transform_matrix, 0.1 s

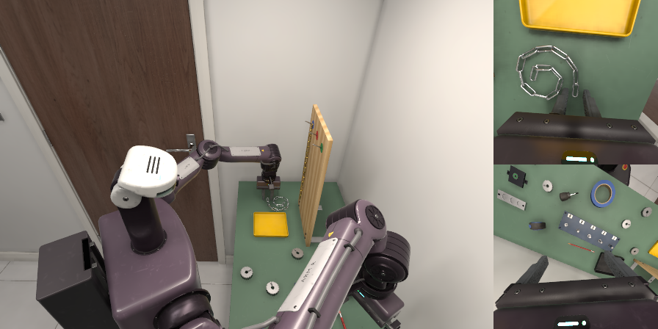R 400 -332 342, 0 0 -100, 0 100 0, 110. L 626 348 13, 0 0 -100, -86 51 0, 28. Base. Camera 62 -454 948, 39 70 -60, 87 -49 0
right matrix: -1.000 0.000 -0.002 0.400 0.000 1.000 0.001 -0.332 0.002 0.001 -1.000 0.342; gripper: 0.110
left matrix: -0.513 -0.859 -0.001 0.626 -0.859 0.513 0.001 0.348 0.000 0.002 -1.000 0.013; gripper: 0.028
base: 0.000 0.000 0.000

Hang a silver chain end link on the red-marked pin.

right matrix: -1.000 0.000 -0.002 0.400 0.000 1.000 0.003 -0.332 0.002 0.003 -1.000 0.342
left gripper: 0.000
